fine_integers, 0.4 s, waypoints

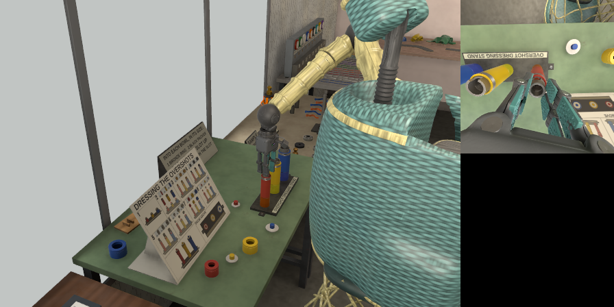R 532 -265 192, 0 0 -100, 10 99 0, 27. Base. Camera -237 1031 1064, 52 -71 -47, -81 -59 0
53186,-26525,19242,1647,31353,-65,2740,0,0,0

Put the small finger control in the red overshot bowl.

53171,-26511,17964,1669,31349,-54,2205,5,0,2
